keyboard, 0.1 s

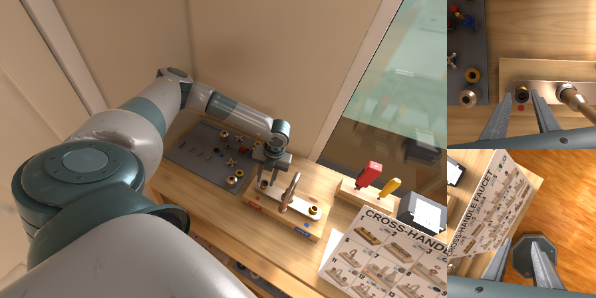R 486 408 -5, 0 100 0, -21 0 -98, 40. L 165 704 459, 0 100 0, 92 0 -38, 39. Base. Head 47 48. Camera 815, 0 75 67, 100 0 0

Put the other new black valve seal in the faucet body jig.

L> a11 r2 w14 q1
